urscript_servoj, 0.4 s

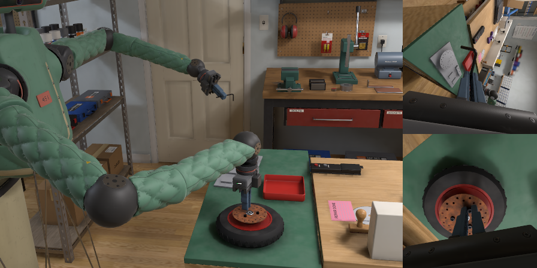R joints 70 36 -82 94 -106 86 -101, 812 -129 83, 0 1 -100, 38 93 1, 9. L joints -8 91 -7 110 -42 26 23, 716 531 252, 63 -60 -48, 28 -40 87, 4. Torso joints 811. Base. Camera 798 -1341 809, -9 93 -37, 100 9 -4
servoj([1.2281, 0.6347, -1.4346, 1.6437, -1.8517, 1.5071, -1.7584]) # right
rq_move(235) # right
servoj([-0.1350, 1.5893, -0.1162, 1.9115, -0.7296, 0.4574, 0.4095]) # left
rq_move(245) # left
set_torso([0.811])
set_base([0.000, 0.000, 0.0000])

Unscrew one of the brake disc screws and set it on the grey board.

servoj([1.2791, 0.6365, -1.5067, 1.6423, -1.8224, 1.4696, -2.6263]) # right
rq_move(255) # right
servoj([-0.1362, 1.5837, -0.1108, 1.9096, -0.7401, 0.4617, 0.4172]) # left
rq_move(255) # left
set_base([0.000, 0.000, -0.0001])
